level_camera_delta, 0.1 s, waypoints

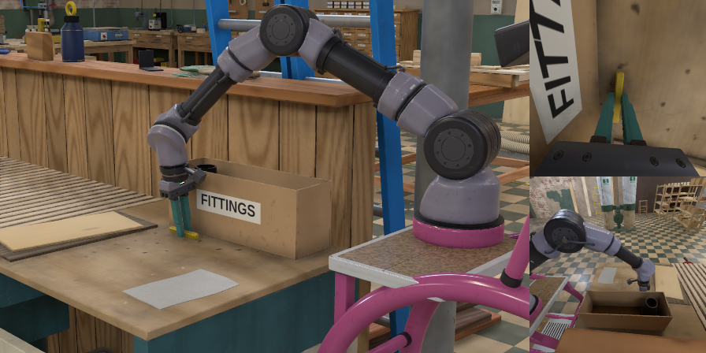R -196 560 1874, 11 99 11, -69 16 -71, 12. Camera 574, 0 22 98, 100 0 0

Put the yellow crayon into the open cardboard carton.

R500484500500502500496
